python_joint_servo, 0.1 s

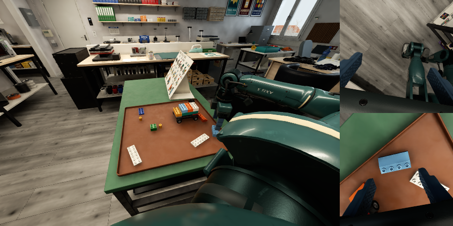R joints 91 116 -87 123 -88 93 -28, 231 -501 937, 0 0 -100, -57 82 0, 72. L joints 133 89 -109 137 109 -106 50, 271 332 1023, 1 0 -100, 1 -100 0, 110. Torso joints 355. Base. Head -44 37. Camera 91 -60 1297, 57 -55 -60, -69 -72 0
right.servo_j([1.582, 2.026, -1.526, 2.142, -1.543, 1.618, -0.491])
right.gripper.move(0.072)
left.servo_j([2.326, 1.559, -1.894, 2.383, 1.895, -1.848, 0.878])
left.gripper.move(0.110)
torso.move(0.355)
base.move(0.000, 0.000, 0.000)
head.move(-0.766, 0.649)

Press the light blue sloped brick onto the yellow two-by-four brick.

right.servo_j([1.560, 2.031, -1.566, 2.144, -1.563, 1.571, -0.496])
left.servo_j([2.326, 1.560, -1.894, 2.384, 1.894, -1.848, 0.877])
